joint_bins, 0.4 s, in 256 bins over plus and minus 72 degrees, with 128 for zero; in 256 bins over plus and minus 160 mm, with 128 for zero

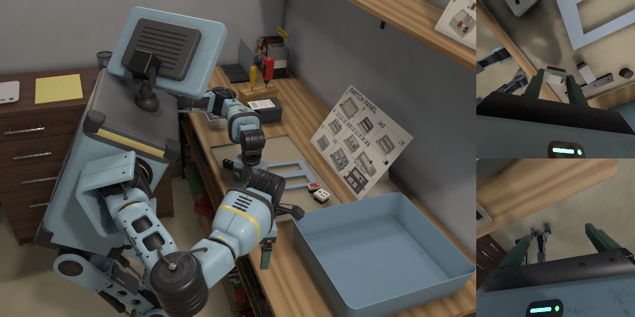R joints 132 72 -92 124 -80 97 -127, 401 -335 193, 0 0 -100, 0 -100 0, 110. L joints 103 24 -83 108 77 -94 141, 441 59 61, 1 -1 -100, 85 -53 1, 44. Torso joints 398. Base. Camera 210 -1068 1027, 13 80 -59, 99 -13 4

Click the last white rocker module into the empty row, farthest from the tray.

128 128 128 128 128 128 128 255 135 142 135 137 139 122 127 79 128 128 128 128
